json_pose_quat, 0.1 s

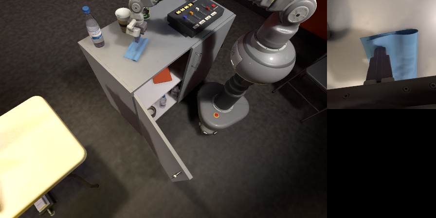R 725 -94 836, 8 -3 -100, -95 31 -9, 0. Camera 585 684 1536, -3 -42 -90, -100 -3 5
{"arm": {"position": [0.725, -0.094, 0.836], "rotation": [0.026, -0.588, 0.808, -0.037], "gripper": 0.000}}

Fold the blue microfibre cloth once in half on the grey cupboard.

{"arm": {"position": [0.726, -0.094, 0.833]}}
